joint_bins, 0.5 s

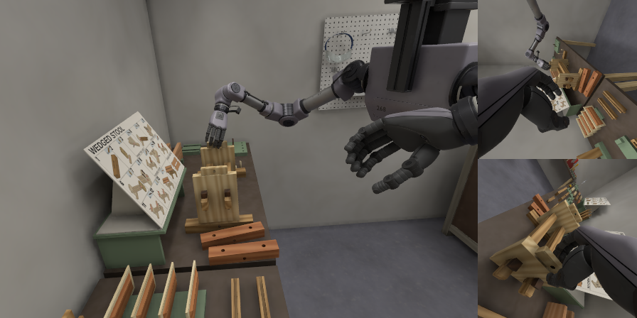R joints 32 47 89 77 -90 -70, 562 -469 1034, 33 -9 -94, 31 95 2, 37, tips 15 21 124, 23 73 125, 5 73 125, -13 73 122, -34 75 110. L joints 40 45 117 97 -94 -78, 525 277 1204, 67 -25 -70, 35 94 0, 46, tips 15 -16 124, 23 -77 125, 5 -77 125, -14 -78 122, -35 -78 109. Torso joints 624. Base. Camera 867 541 1416, -34 -85 -40, -92 39 -5

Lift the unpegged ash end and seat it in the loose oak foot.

128 128 128 128 128 128 62 128 131 128 128 122 128 128 123 128 128 122 128 129 124 128 128 128 128 128 128 128 123 128 128 128 128 128 128 128 128 128 128 128 128 128 128 128 128 128 128 128
